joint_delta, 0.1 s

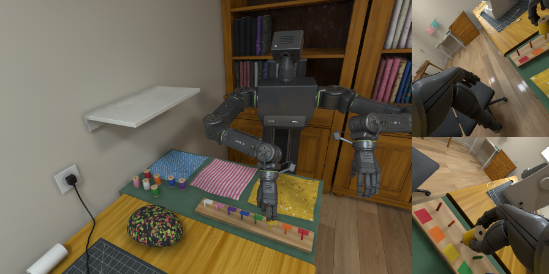R joints 83 21 -88 80 51 -70 63, 638 -42 89, 0 0 -100, 100 4 0, 25, tips 13 19 105, 20 56 105, 5 56 105, -9 36 47, -18 35 43. L joints 75 60 -68 119 57 -81 57, 522 225 158, 0 0 -100, -100 0 0, 81, tips 13 10 103, 18 -89 104, 3 -90 105, -11 -90 102, -24 -88 86. Torso joints 594. Base. Camera 1212 -49 673, -85 -29 -45, -28 96 -9

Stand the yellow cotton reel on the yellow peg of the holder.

R492499494497493509505485t500511498i499495499m500495498r500500500l500500500 L498500499500497502501500 T502 B500500500
